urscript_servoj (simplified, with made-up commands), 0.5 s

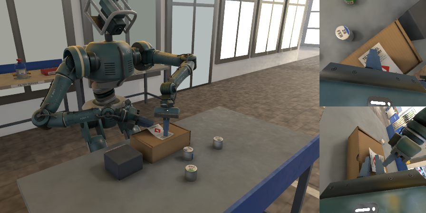R joints 19 43 -48 122 42 -30 -64, 425 -27 111, 52 77 -36, 53 3 85, 14. L joints 89 19 -105 89 78 -52 27, 526 -15 95, 28 -31 -91, -74 -67 0, 0. Torso joints 399. Base. Camera 1256 -673 596, -71 61 -35, 65 76 0
right: servoj([0.3308, 0.7470, -0.8340, 2.1314, 0.7391, -0.5176, -1.1210])
right: rq_move(222)
left: servoj([1.5469, 0.3392, -1.8267, 1.5489, 1.3528, -0.9104, 0.4691])
left: rq_move(255)
set_torso([0.399])
set_base([0.000, 0.000, 0.0000])

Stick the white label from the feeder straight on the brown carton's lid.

right: servoj([0.1405, 0.9394, -0.5855, 2.3082, 0.6424, -0.5971, -0.9315])
left: servoj([1.5773, 0.3530, -1.8403, 1.6137, 1.3474, -0.9200, 0.5223])
left: rq_move(254)
set_base([0.000, 0.000, -0.0001])
